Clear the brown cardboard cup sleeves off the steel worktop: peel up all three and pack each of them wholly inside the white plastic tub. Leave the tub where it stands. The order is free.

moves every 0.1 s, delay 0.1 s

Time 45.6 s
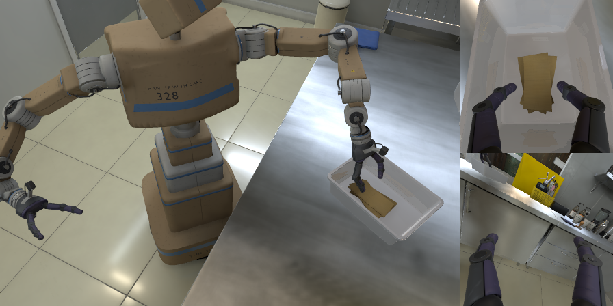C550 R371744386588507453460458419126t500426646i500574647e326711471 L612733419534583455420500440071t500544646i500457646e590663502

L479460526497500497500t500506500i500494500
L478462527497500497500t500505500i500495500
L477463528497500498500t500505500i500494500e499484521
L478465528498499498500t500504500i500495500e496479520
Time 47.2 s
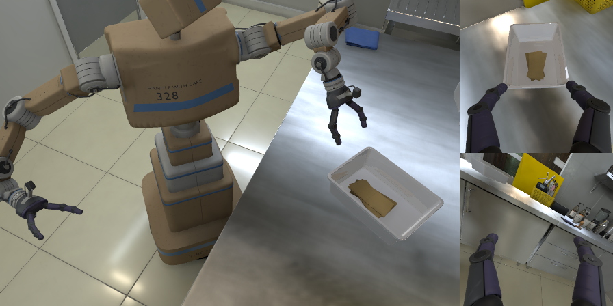C550 R371744385588507453460458419126t500426646i500574647e326711471 L593702441540576449421501439102t500559646i500441647e589648523

hold
hold
hold
hold
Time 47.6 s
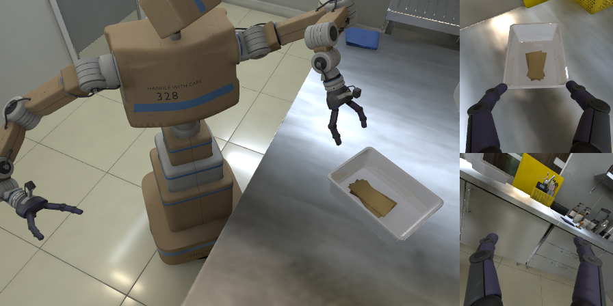C550 R371744385588507453460458419126t500426646i500574647e326711471 L593702441540576449421501439102t500559646i500441647e589648523

done
